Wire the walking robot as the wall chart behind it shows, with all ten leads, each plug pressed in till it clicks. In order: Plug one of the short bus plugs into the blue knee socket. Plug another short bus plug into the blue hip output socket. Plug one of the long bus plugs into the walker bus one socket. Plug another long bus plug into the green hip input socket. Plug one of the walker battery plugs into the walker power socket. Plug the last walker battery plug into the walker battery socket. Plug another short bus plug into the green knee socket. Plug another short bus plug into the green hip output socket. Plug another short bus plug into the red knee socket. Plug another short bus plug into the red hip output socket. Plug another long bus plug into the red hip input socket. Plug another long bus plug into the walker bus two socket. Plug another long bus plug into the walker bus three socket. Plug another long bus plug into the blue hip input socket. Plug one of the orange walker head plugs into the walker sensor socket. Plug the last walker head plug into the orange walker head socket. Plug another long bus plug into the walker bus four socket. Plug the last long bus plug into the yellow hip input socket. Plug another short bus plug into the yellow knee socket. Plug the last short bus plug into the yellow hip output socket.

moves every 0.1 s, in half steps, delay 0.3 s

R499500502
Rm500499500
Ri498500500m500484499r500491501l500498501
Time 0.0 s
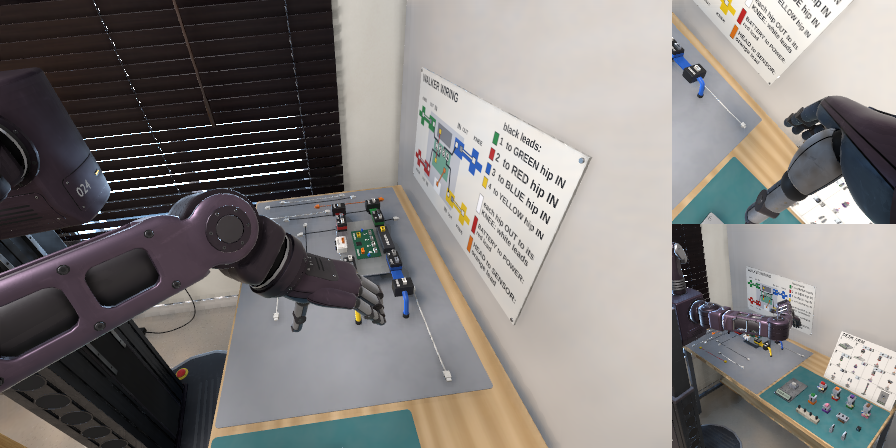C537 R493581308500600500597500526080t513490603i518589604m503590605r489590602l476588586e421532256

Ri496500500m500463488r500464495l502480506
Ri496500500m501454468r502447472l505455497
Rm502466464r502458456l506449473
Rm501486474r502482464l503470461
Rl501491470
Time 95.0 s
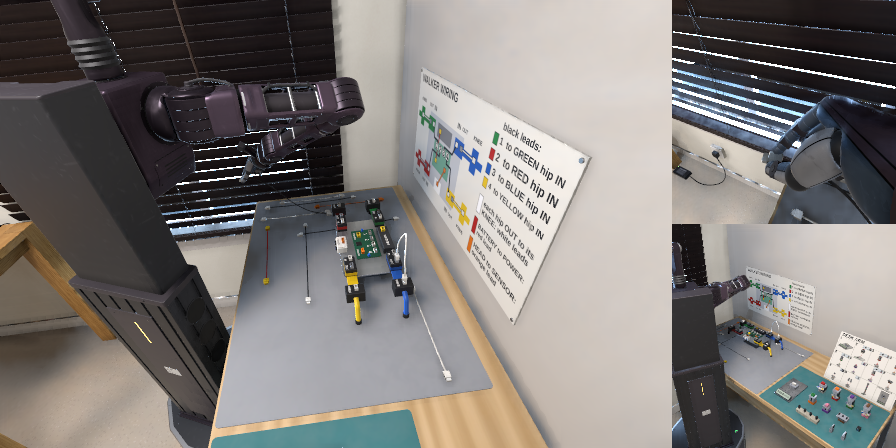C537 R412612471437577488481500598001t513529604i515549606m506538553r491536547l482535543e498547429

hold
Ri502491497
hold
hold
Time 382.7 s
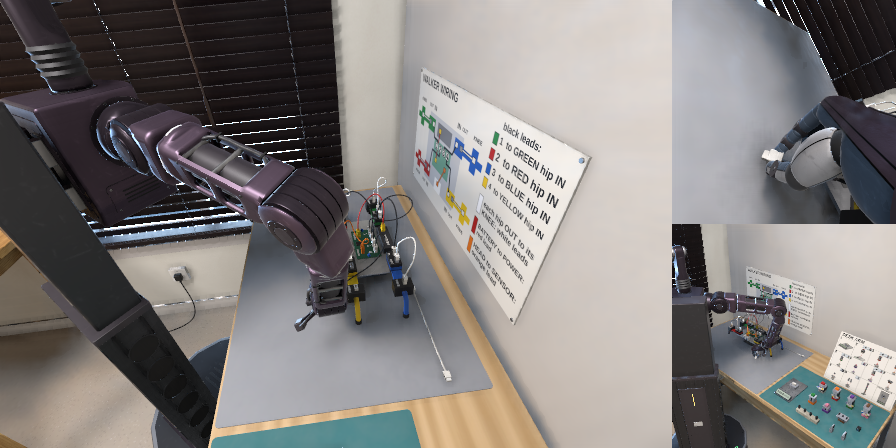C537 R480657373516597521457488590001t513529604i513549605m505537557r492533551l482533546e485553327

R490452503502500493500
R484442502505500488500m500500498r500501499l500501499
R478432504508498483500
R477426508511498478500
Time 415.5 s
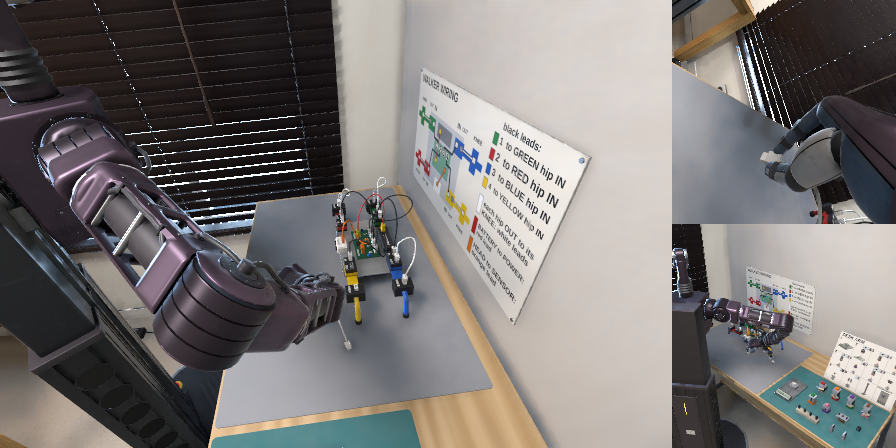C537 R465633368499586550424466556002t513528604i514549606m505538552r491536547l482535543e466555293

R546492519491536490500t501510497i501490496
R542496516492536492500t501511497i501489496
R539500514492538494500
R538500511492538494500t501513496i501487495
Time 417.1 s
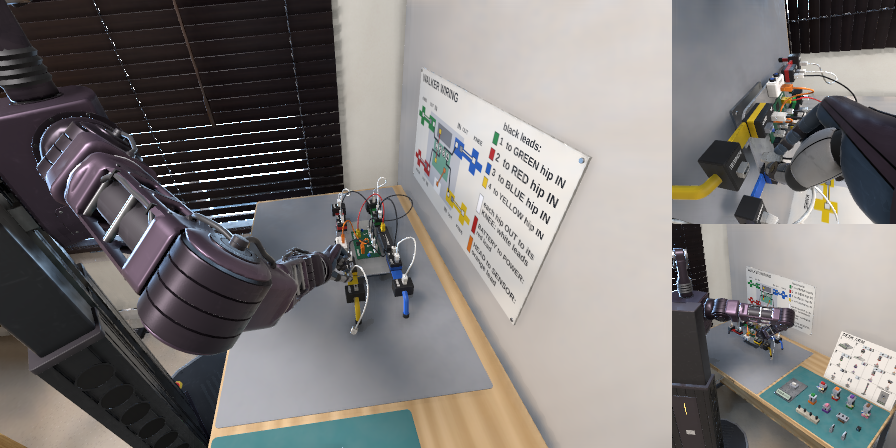C537 R496628370566573516484493598002t513528604i513549606m505538552r491536547l482535543e467549293

hold
hold
hold
hold
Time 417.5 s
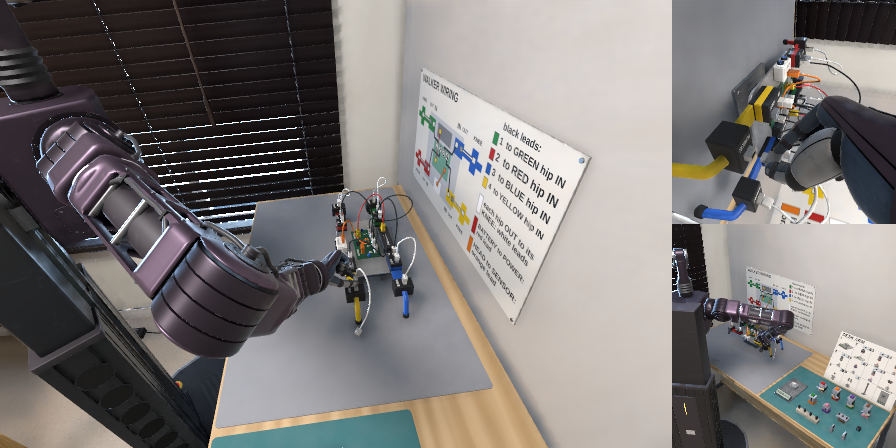C537 R499630368576564512488495599002t513528604i514549606m505538552r491536547l482535543e467553294

R499500502
R499500502499500498500
hold
hold
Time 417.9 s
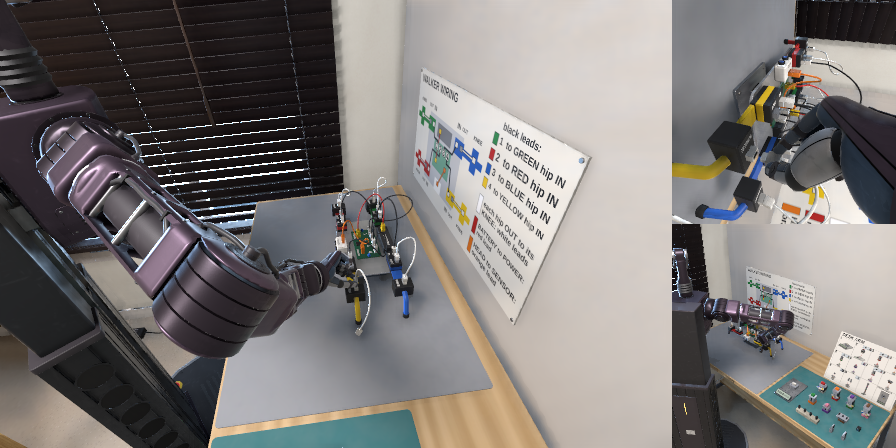C537 R499630368576564512488495599002t513528604i514549606m505538552r491536547l482535543e467553294

hold
hold
hold
hold
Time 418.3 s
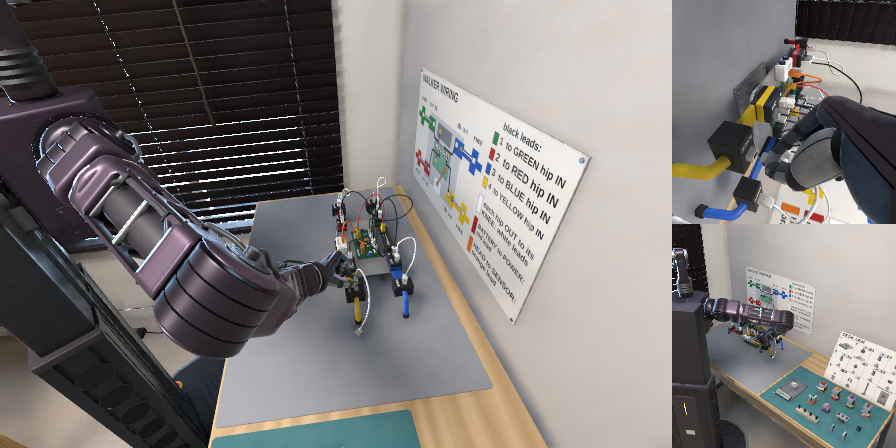C537 R499630368576563512488495599002t513528604i514549606m505538552r491536547l482535543e468554294

hold
R501504502501498498500
R501508502501496496500
R499508502
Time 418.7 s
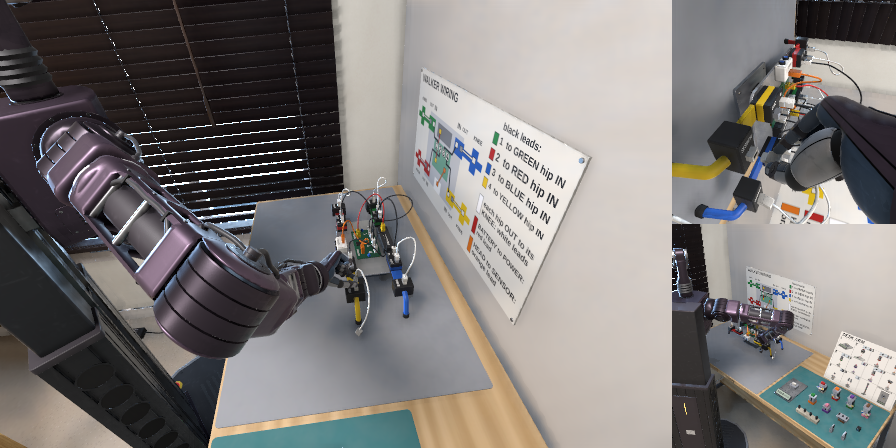C537 R499630368576563512488495599002t513528604i514549606m505538552r491536547l482535543e468554294

hold
hold
hold
hold
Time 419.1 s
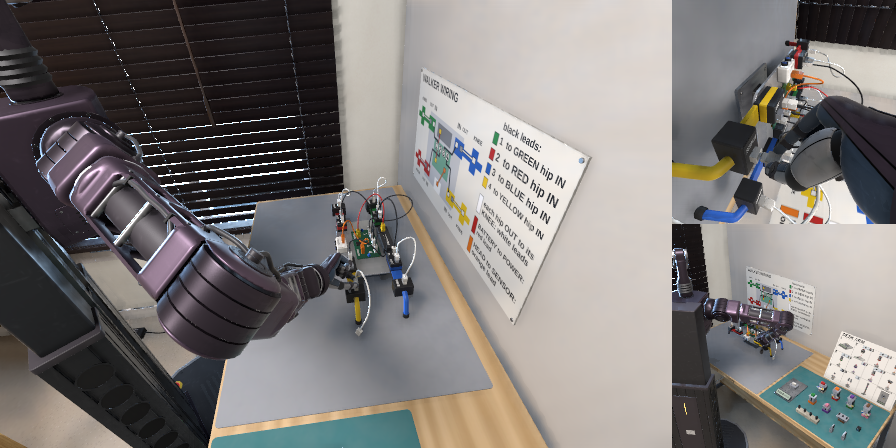C537 R499632368577562514487495599002t513528604i514549606m505538552r491536547l482535543e468555295

R501502502502500499500
R501504502506502498500
R501508502511504501500
R498508501518506504500
R498508501519508503500t503511497i501489496e504510507
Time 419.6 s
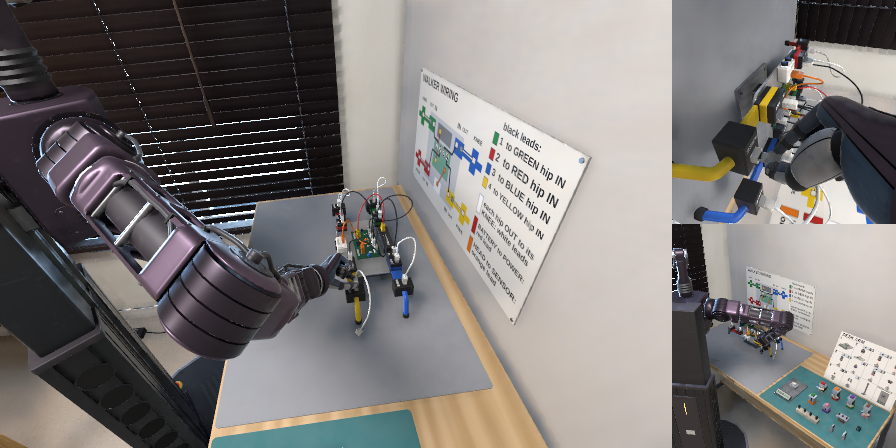C537 R499632369578561514487493599002t513528604i514549606m505538552r491536547l482535543e468555295

R498506501515506502500t504513496i501486495
Rt504515495i502485494
Rt505517493i503483493
R501504504t505519492i503481492
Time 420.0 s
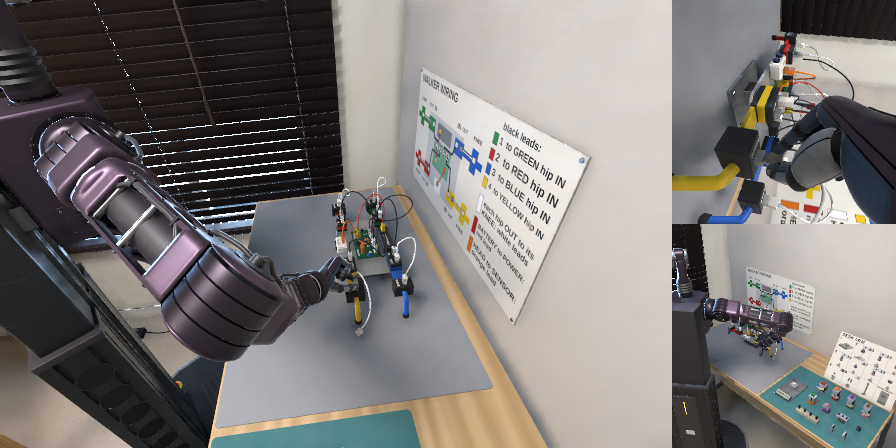C537 R499633368577561518491483598002t512528604i513549606m505538552r491536547l482535543e468557295

Rt505521491i504480491
Rt505520492i502479491
Rt506519493i501478490
Ri503478490
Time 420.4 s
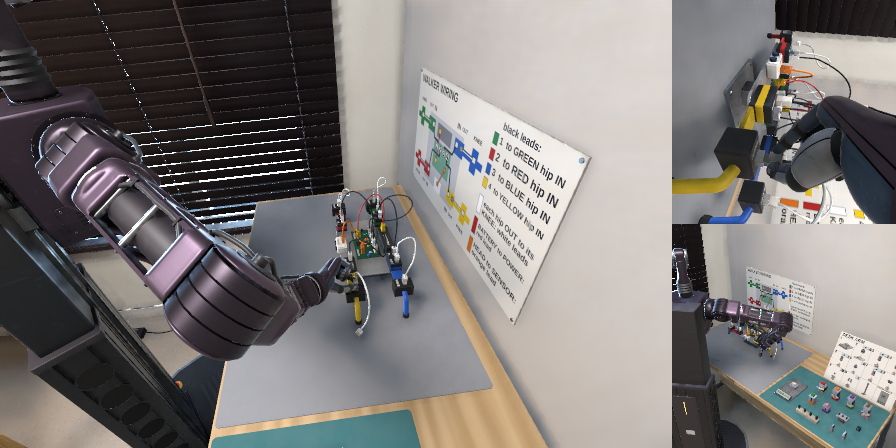C537 R499633369577561519492481598001t512530603i517549606m505538552r491536547l482535543e468557296

hold
Ri504479491
hold
hold
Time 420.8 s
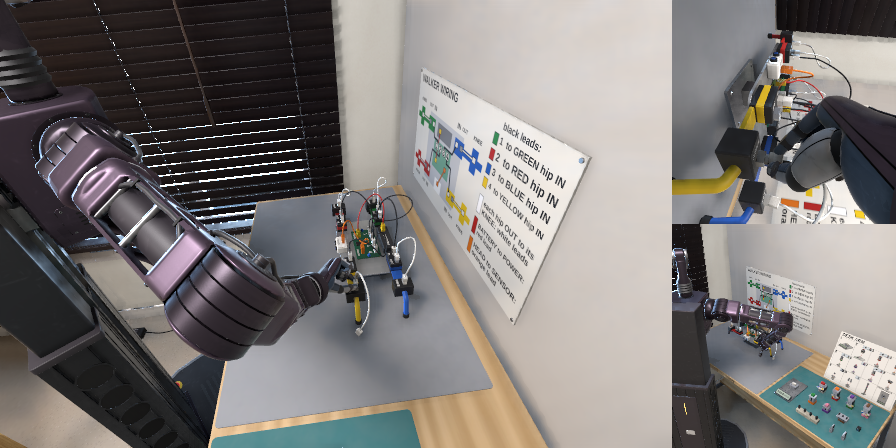C537 R499633368577561518492481598001t512529604i513549606m505538552r491536547l482535543e468557296

R501506502509504502500
R501508502518508504500
R501510502524510504500
R501512502526510505500
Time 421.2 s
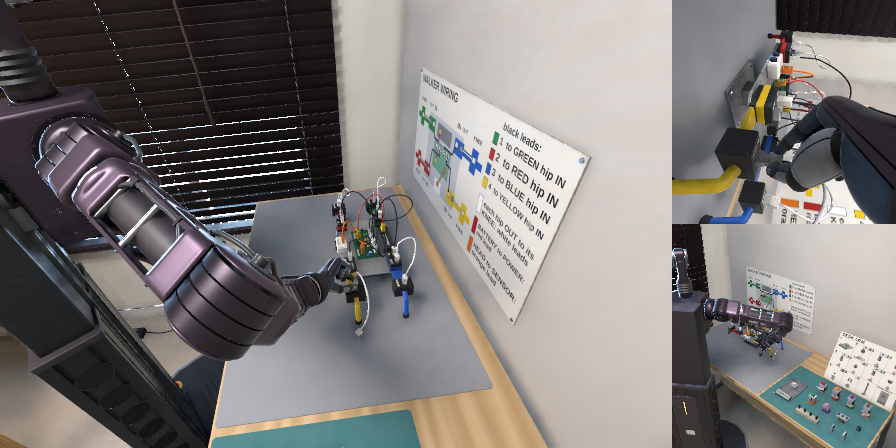C537 R499633368577561519493479597001t512529604i513549606m505538552r491536547l482535543e468558296

R501514504522508504500t508520492i504480491
R501514504513506503500
R503512503507504502500
hold
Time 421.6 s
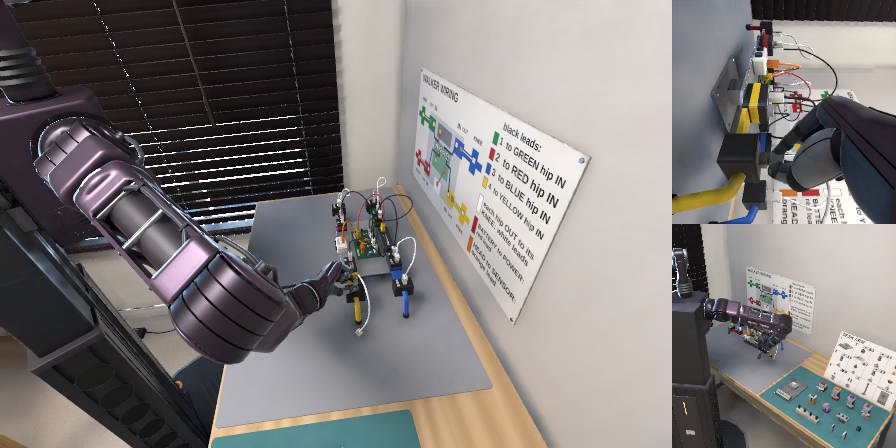C537 R498634368577559524499464593001t510529604i513549606m505538552r491536547l482535543e468560297

R501508504
Rt511520492i504479491
hold
R501504504
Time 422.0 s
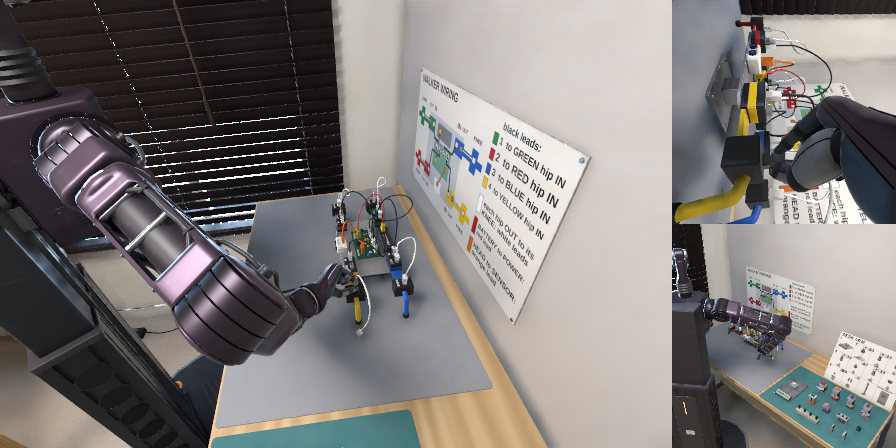C537 R498635368577558525501460591001t510530603i513549606m505538552r491536547l482535543e468562298

R501500504t511519493i504480492
R503498505t505509498i501490497
Rt499500500i500501500
R501500504t499498500i500502500
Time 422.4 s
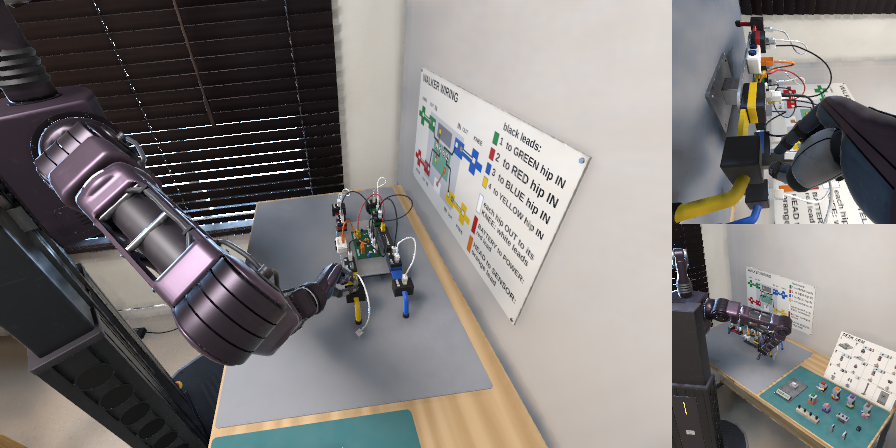C537 R498634368577559525502460591001t510530603i513549606m505538552r491536547l482535543e468562297

Rt500497500i500504500
Rt501495500i499506499m500499502r500499502l500499502
Rt503495500m500500504r500499503
Rt503498500i500502499m500498505r500498506l501499505
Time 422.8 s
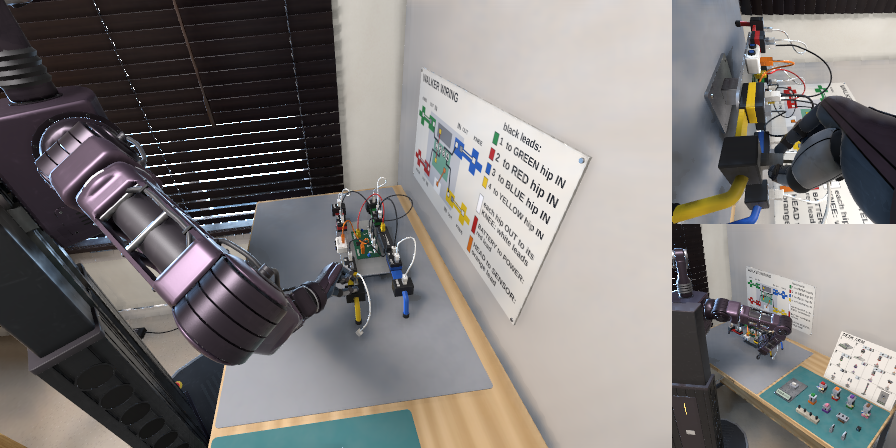C537 R499634368577559524502460592005t509527604i513552606m505538552r491536547l482535543e468562297

Rm500500506l500500503
Ri500499500m500500504r500500503l500500502
Rm500501504r500500502l500500501
Rm500500502l500500501
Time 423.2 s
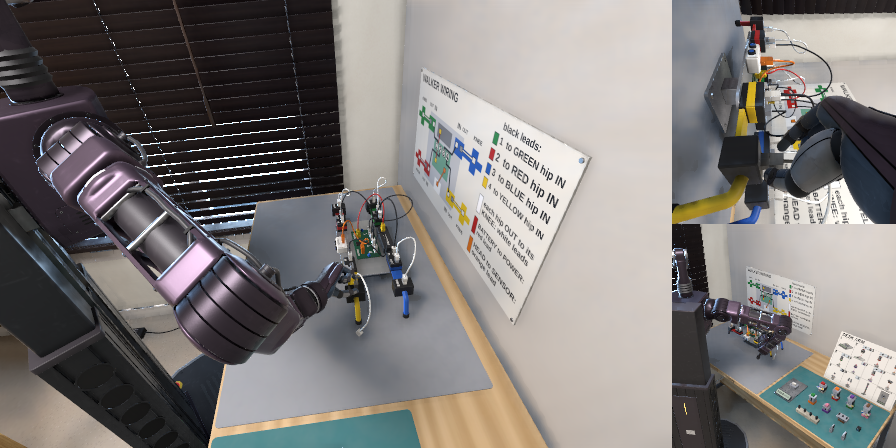C537 R499634368577559525502460592010t512523604i513556605m506536557r491534551l482534546e468562297

Rm500500502r500500502l500500501
Rl500500501
R499498502r500500501
R494494500l501500501
R489490497
R479486491500496500500
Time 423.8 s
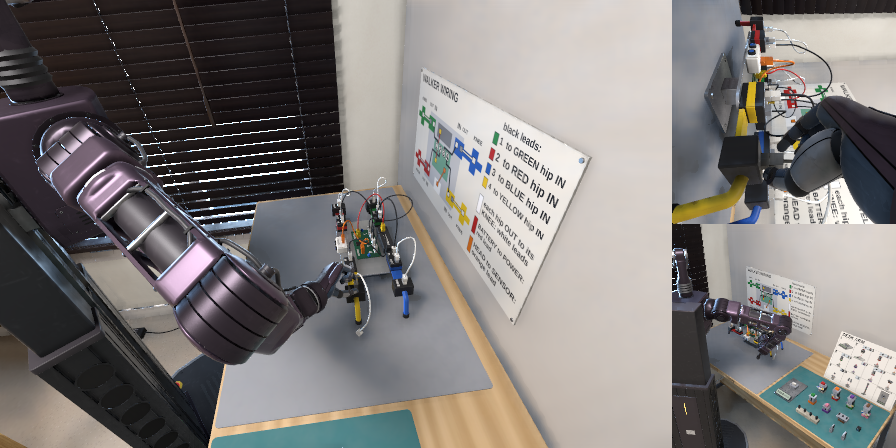C537 R499634369577559525502460592010t513523604i513555605m506536562r491534555l481534549e468562297

R476484486498492499500t500498500i500502500l500499501
R477490475495482497500
R481500466493474496500
R483512459493466496500
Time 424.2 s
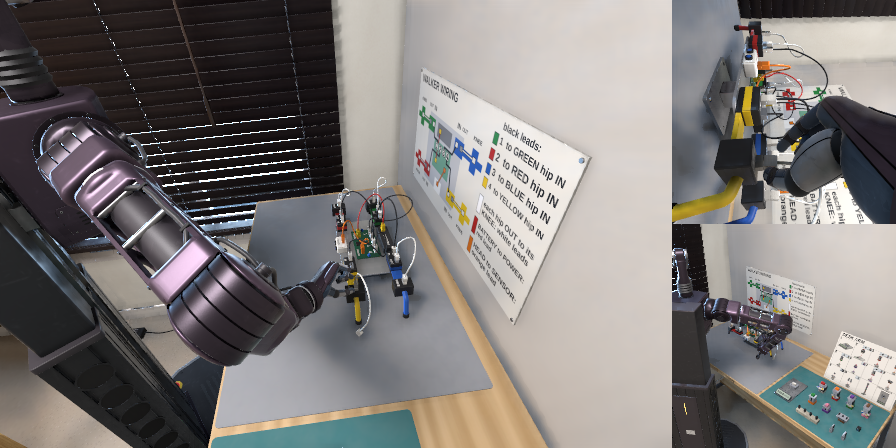C537 R495632367576559526499460592010t513523604i513556605m506536562r491534555l482533550e467559295

R486518454491462496500
R490520453491460496500
R494522456491460496500
R501524458489460497500
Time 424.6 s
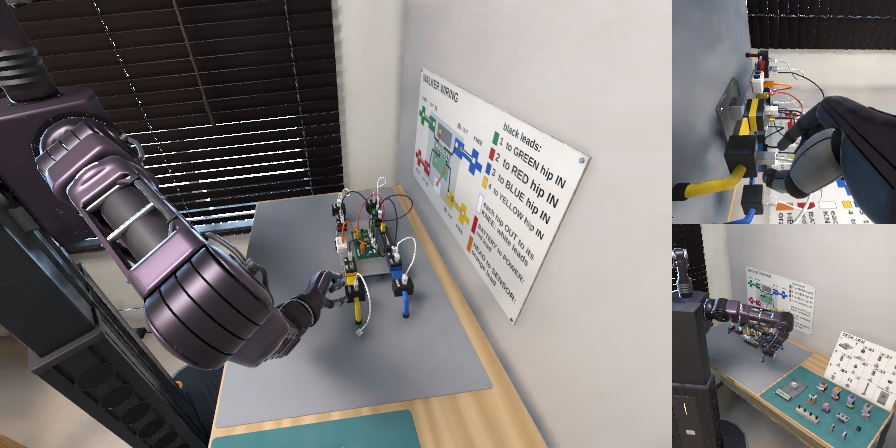C537 R492633360572558537481465592013t512521604i513557605m506536562r491534555l482533550e466555293

R509528462489460497500
R513530465491462496500
R516532469491462496500
R517534473491464496500
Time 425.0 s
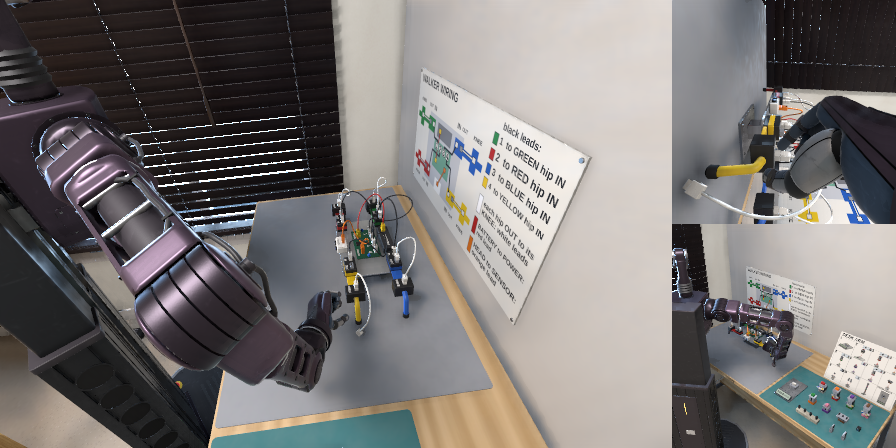C537 R491637351561560552456472585013t512521604i513557605m506536562r491534555l482533550e465553292

R520534480491468496500
R516534491493476498500
R515534502496484499500
R511526510
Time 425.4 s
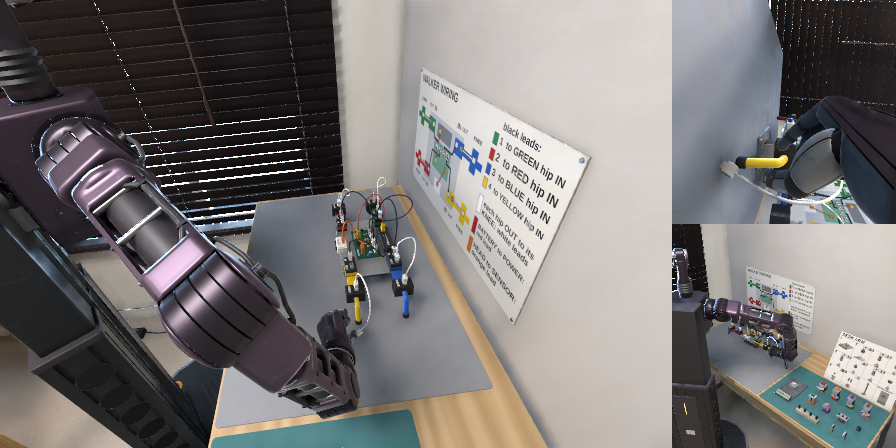C537 R495645345546562563432479570013t512521604i513557605m506536562r491534555l482533550e467560296

R507518511498498499500
hold
R499502504
hold
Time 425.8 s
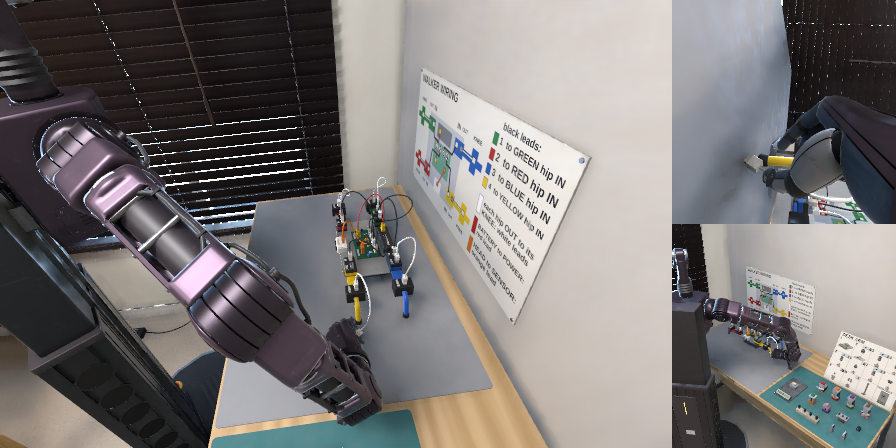C537 R497650345542563566427480566013t512521604i513557605m506536562r491534555l482533550e468566300

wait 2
R501504504
R505508509501500502500
R506514515
R509516518e509522527
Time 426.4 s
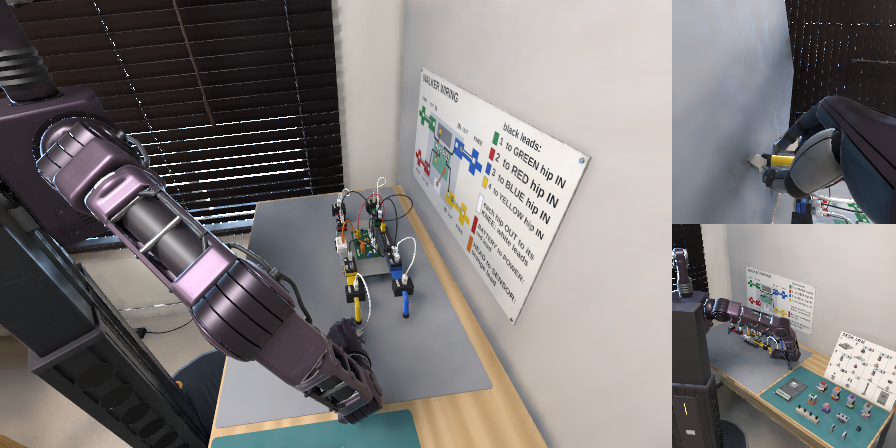C537 R498651346542563565427481566013t512521604i513557605m506536562r491534555l482533550e469567301

R509518518e510522528
R509514516e509518525
R503512512
R503506510
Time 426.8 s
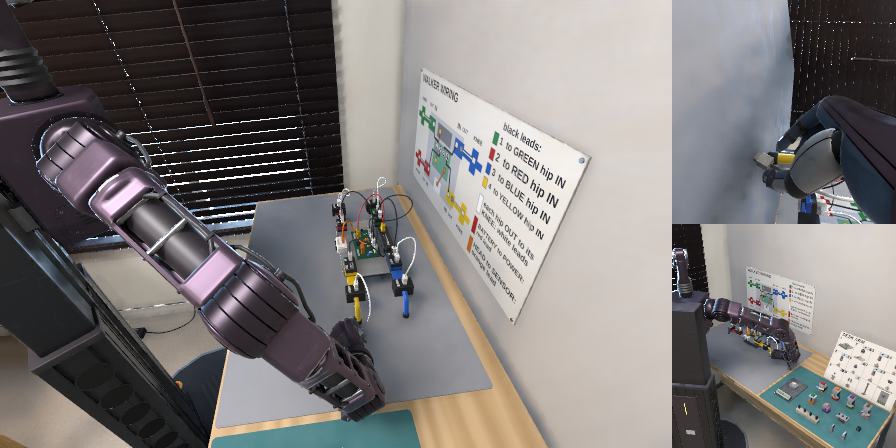C537 R499654349541563566427480565013t512521604i513557605m506536562r491534555l482533550e470571306

hold
R501500502
hold
Rt500504500i500495500
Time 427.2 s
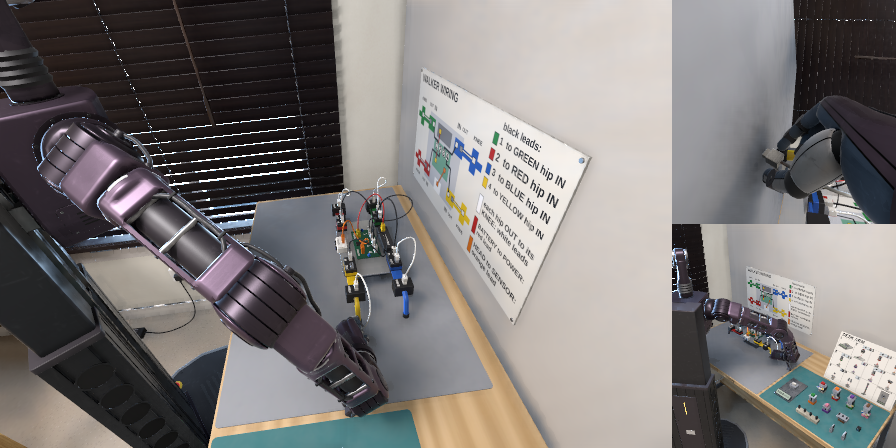C537 R500657351541563565427480566013t512521604i513557605m506536562r491534555l482533550e470573308

hold
Ri500495500
Rt500503500i500495500
Ri501495500
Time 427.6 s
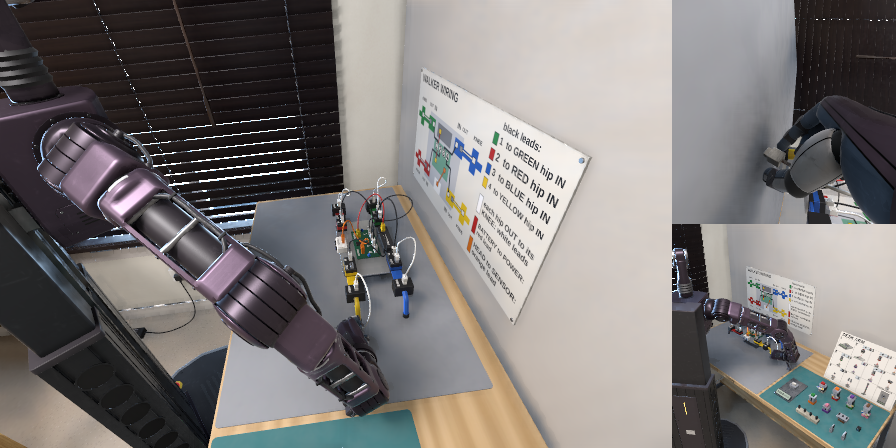C537 R501657351542563565427480566008t513524604i513554605m506536562r491534555l482533550e470573308

Rt500503501
Rt500502500i500496499
Rt501510497i502488496m500500498r500500498l501500499
Rt502517493i503481492m500500497l501500498
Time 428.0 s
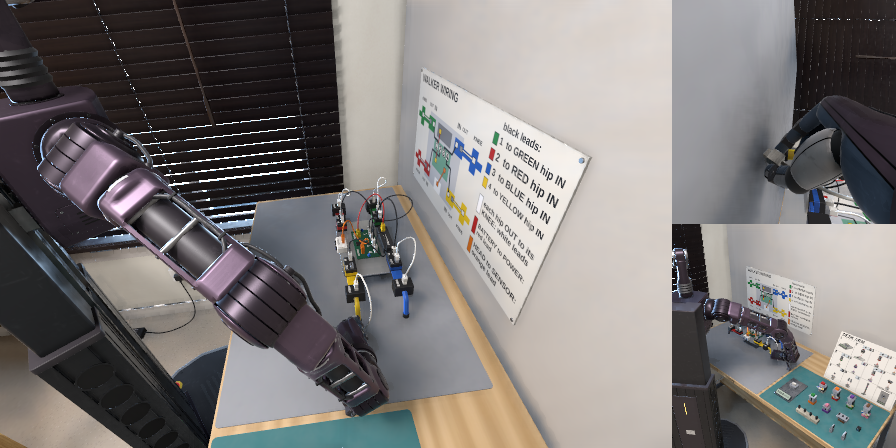C537 R500657351542563565427480566005t513526604i513551606m506536562r491534555l482533550e470573308

Rt502519492i504480490r500500497
Rt502519493i504479491m500500497l501500498
Rr500500498l501500498
Rm500500497r500500498
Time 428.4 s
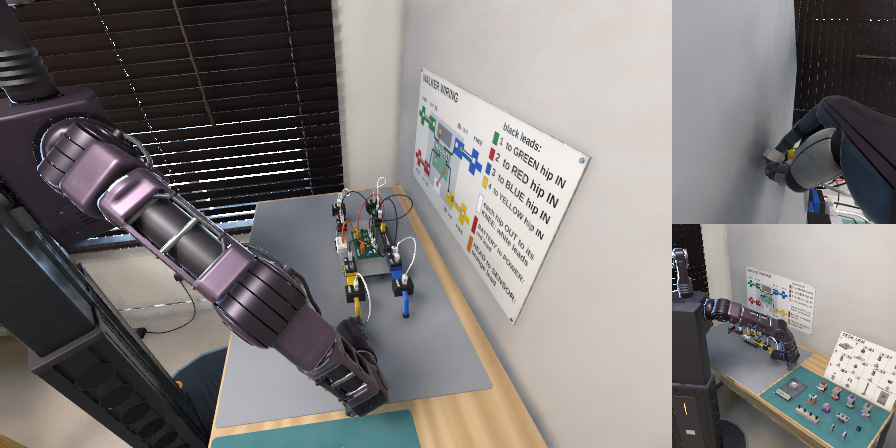C537 R500657351542563565427480566002t513528604i513549605m506537560r491534554l482533549e470573308

Rr500500498l500500498
hold
R499498502m500500498r500500498l500500498
R495484503
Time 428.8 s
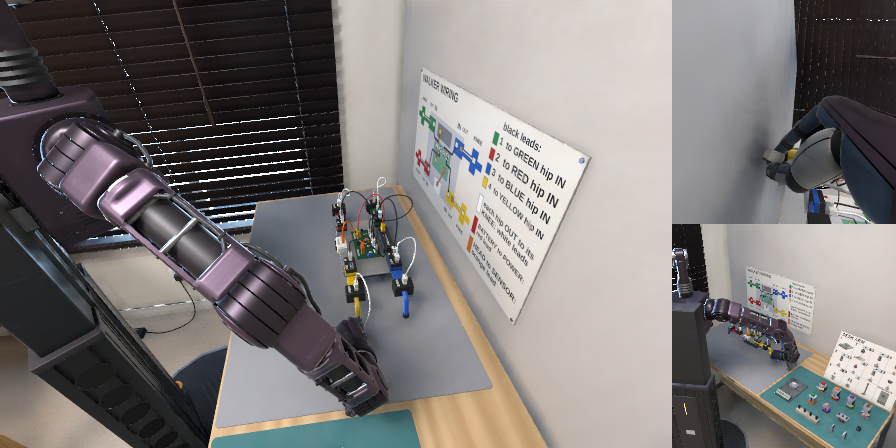C537 R500657351542563565427480566002t512528604i513548605m506537557r492534551l483533546e470573308

R491468506499502498500t504520492m500500498r500501498l500501499
R480454511499508496500
R468450519498512494500
R453446527496516493500m500501499r500501499l500501499
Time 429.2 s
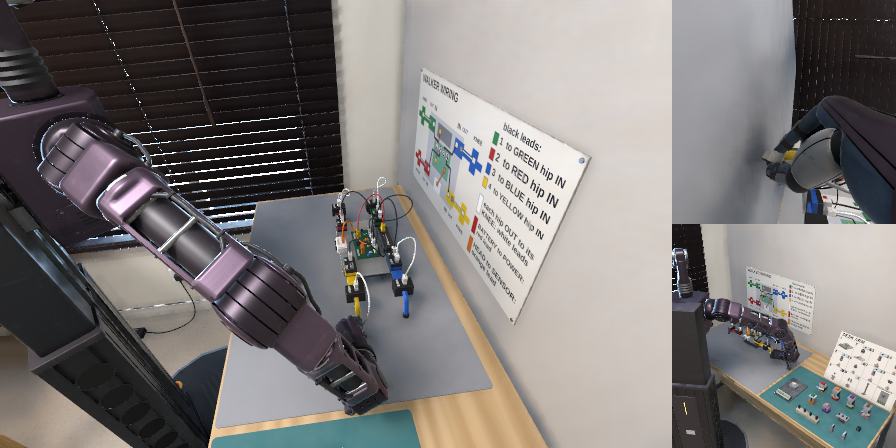C537 R500655351542563565427480566002t512528604i513548605m506537555r492534549l482533544e471572307

R444444538495520491500
R445444548495524489500
R457446557494526487500
R485450566492524486500
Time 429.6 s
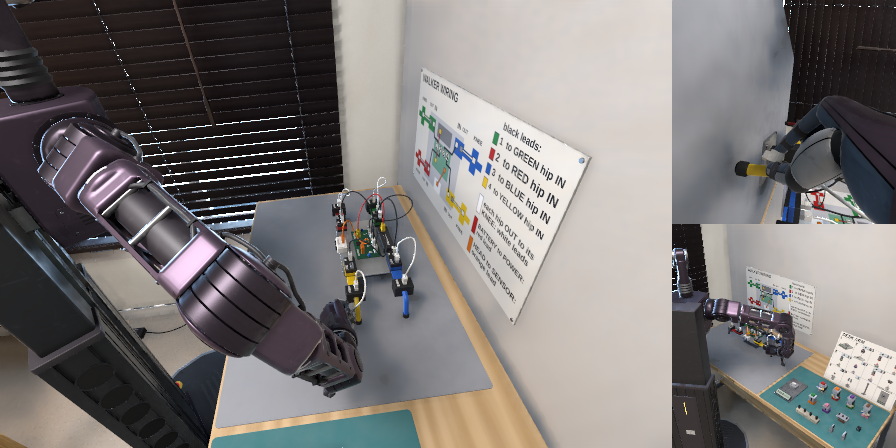C537 R492643356553562558435486575002t512528604i513548605m506538553r492535548l482534543e468556295

R508458570492524486500
R523466569493524488500
R525472562492526492500
R523476554492528494500
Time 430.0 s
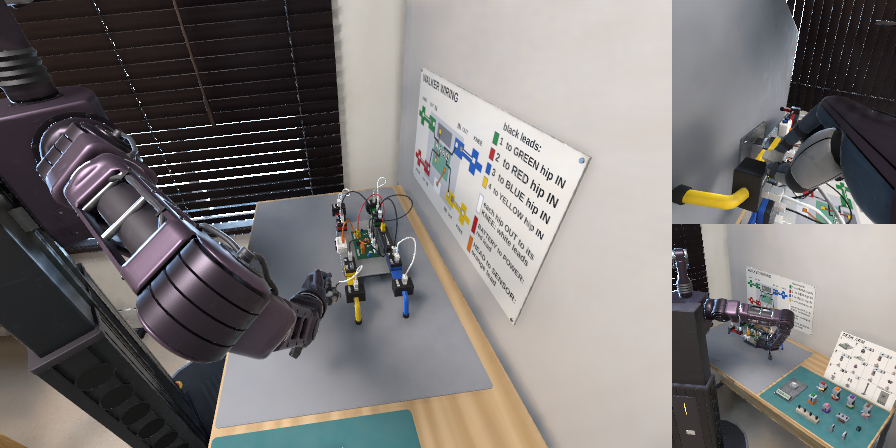C537 R488634366566560546446495584002t512528604i513548606m506538553r492535548l482534543e466551292

R519482549493530496500
R516488543491532496500
R515492540491530496500
R514498536493528496500
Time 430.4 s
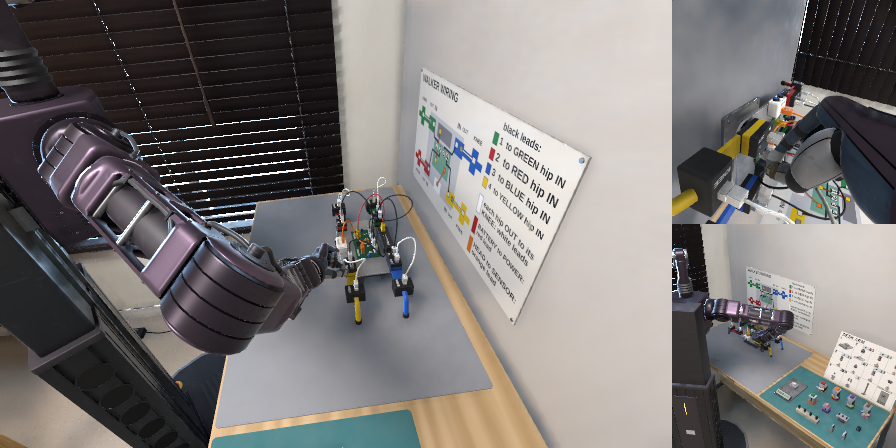C537 R494628378577558527466502594002t513528604i513548606m506538553r492535548l482534543e469555297

R512504530495524495500
R508512523497518497500
R504518515498510499500
R500514506
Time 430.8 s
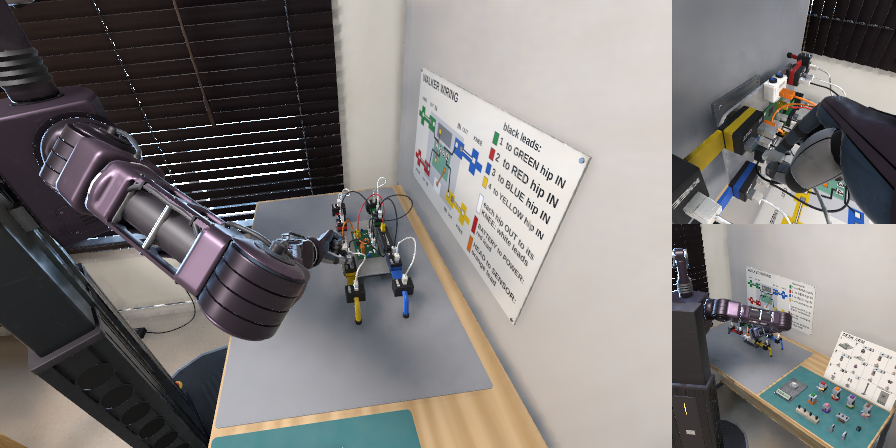C537 R497628384582557510482507598002t513528604i513548606m506538553r492535548l482534543e472560302

R499506502499502498500
hold
hold
hold
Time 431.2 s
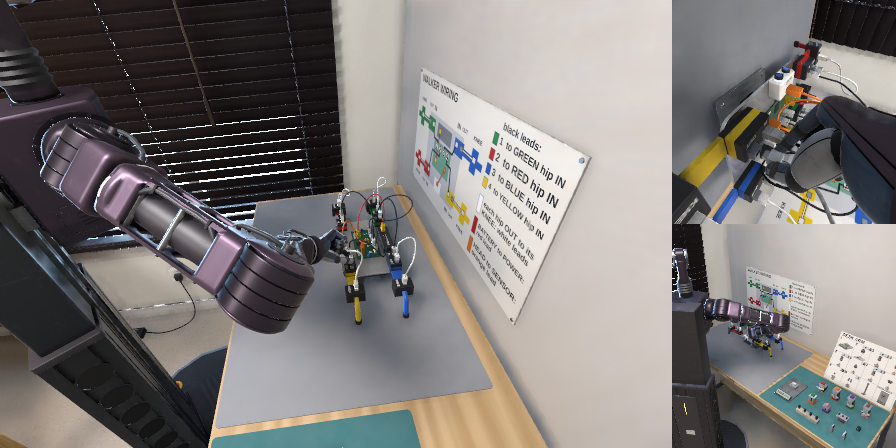C537 R498630387583556504489509599002t513528604i513548606m506538553r492535548l482534543e474565307

R498502499502496501500
R497504497505492503500
hold
R500500500
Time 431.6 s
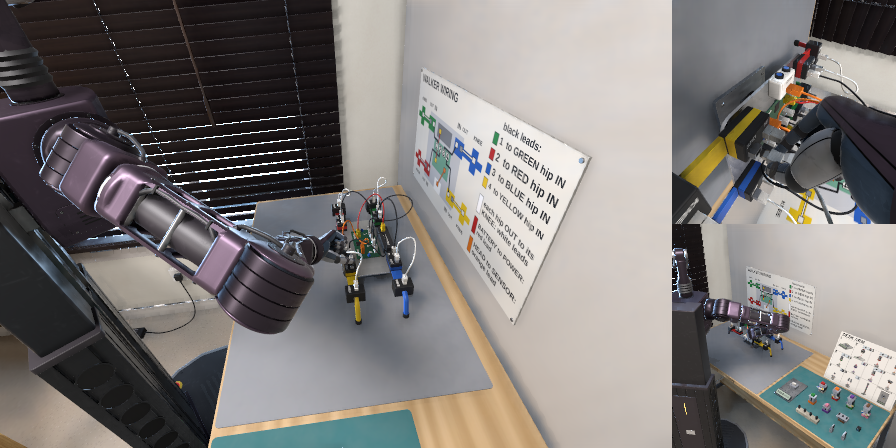C537 R498630387583556504489508599002t513528604i513548606m506538553r492535548l482534543e474565307

R501500502500498500500
hold
hold
hold
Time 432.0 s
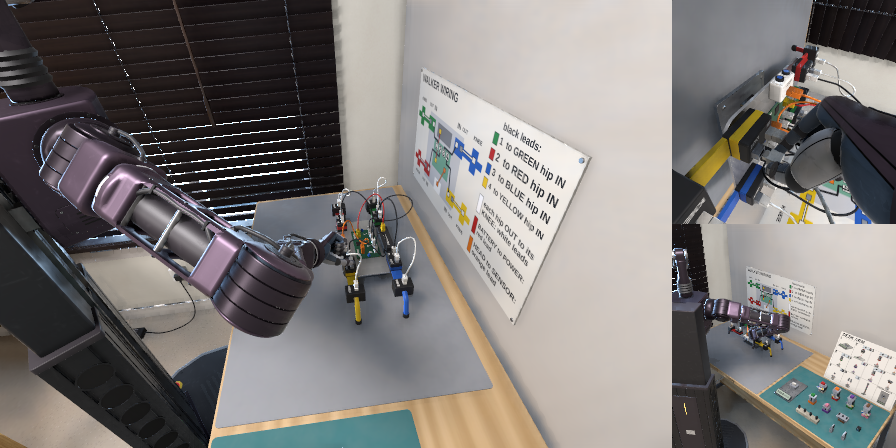C537 R498631386582557508486506599002t513528604i513548606m506538553r492535548l482534543e473564306

hold
R498502501502502499500
R498506501509504502500
R498508501517506502500
R498508501523506502500
R498508501526508503500
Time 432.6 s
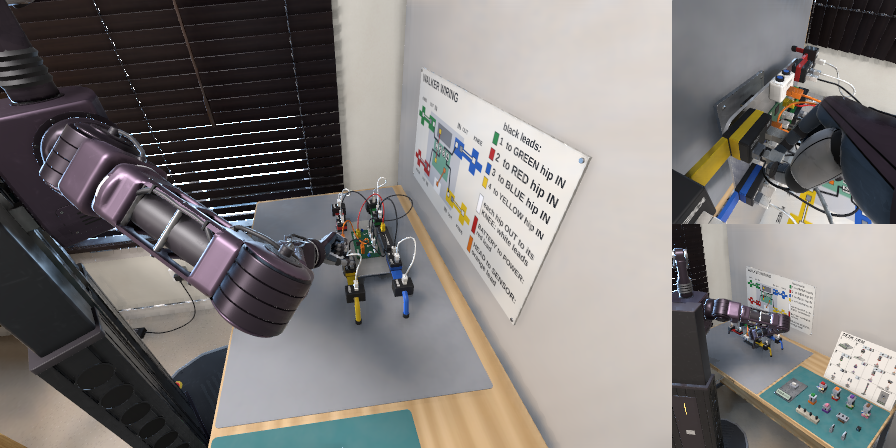C537 R498632386582556509486505599002t513528604i513548606m506538553r492535548l482534543e473565306

R498506501518506504500t506519493m500500499r499501499l500501500
hold
hold
R499504502500500500500
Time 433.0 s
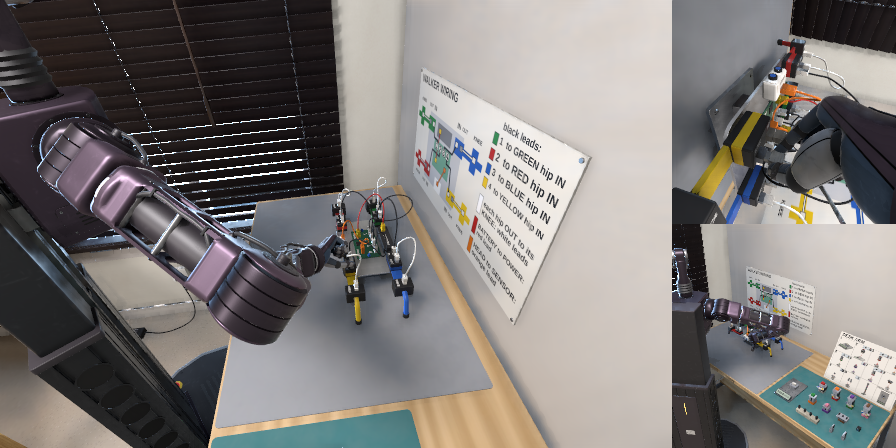C537 R498632386582556514491489599002t510528604i513548606m506538553r492535548l482535543e471567305

hold
hold
R499506502502500501500
R501508502513504503500t508520492i504481491
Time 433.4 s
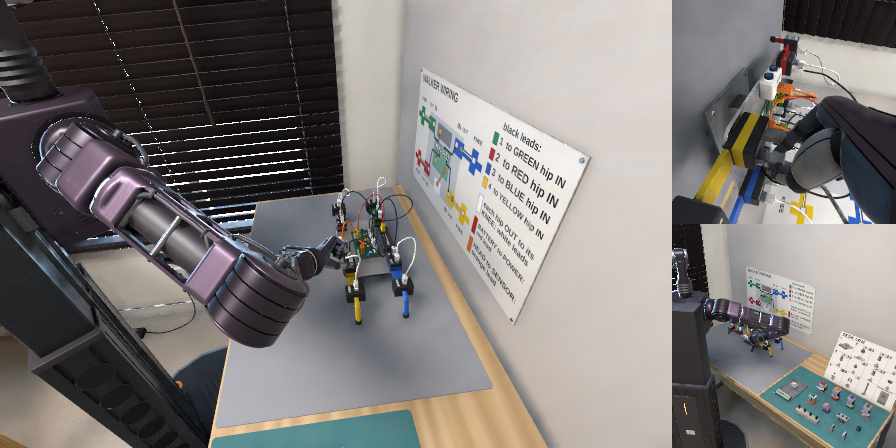C537 R497633386582556514491488599002t511528604i513548605m506538552r491536547l481535543e471568305

R500510500523508502500
R498512501530510504500e495518505
R497514503531510506500
R499514502528508505500
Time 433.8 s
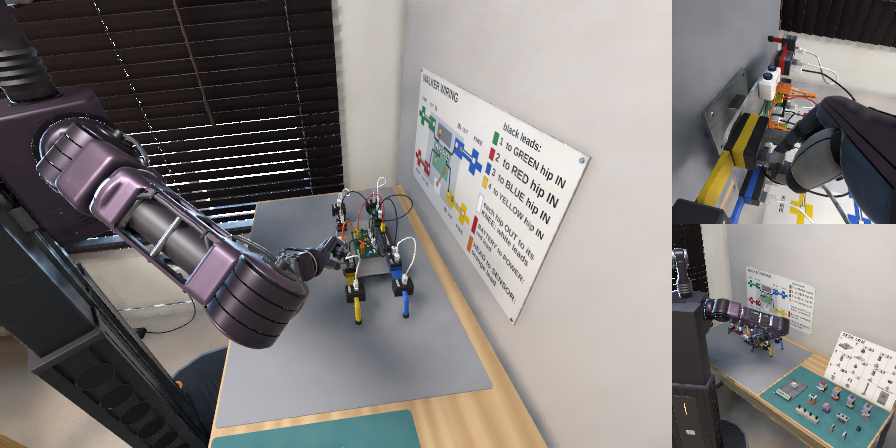C537 R497633386581556515493484598002t511528604i513548605m506538552r491536547l481535543e471568305

R499516502519506503500t511520493
R499514502511504503500
hold
R499512504
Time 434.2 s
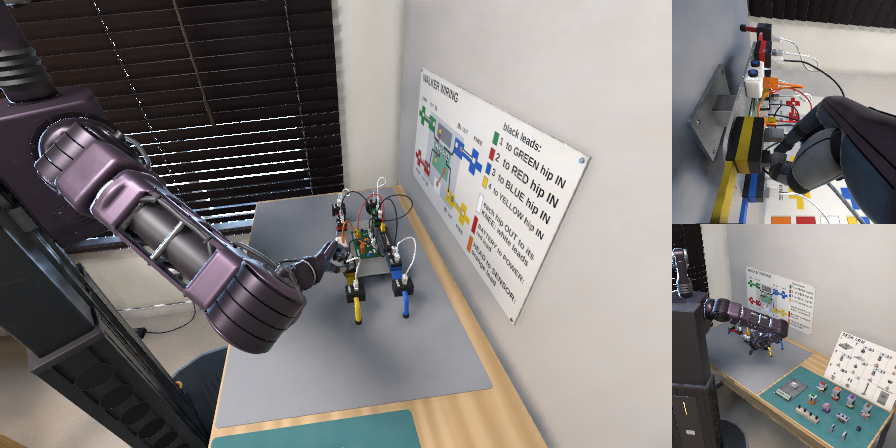C537 R497634386582553522500462592001t508529603i513548605m506538552r491536547l481535543e469572306

hold
Rt514518492
R499504502
R500496500t512517494i503482493
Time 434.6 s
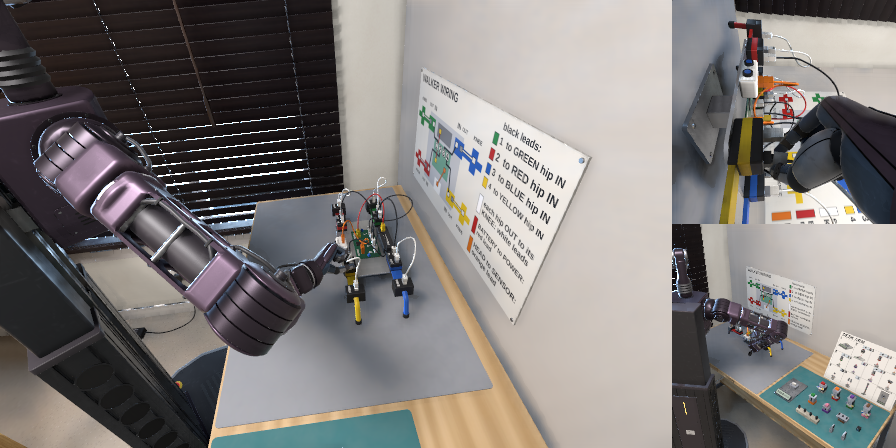C537 R497634386582553523502459591001t508529603i513548605m506538552r491536547l481535543e469573306

R500496500t505508498i501492497
R498498501t498500500i499501500
Rt497497500i497502500
Rt499496500i499504500
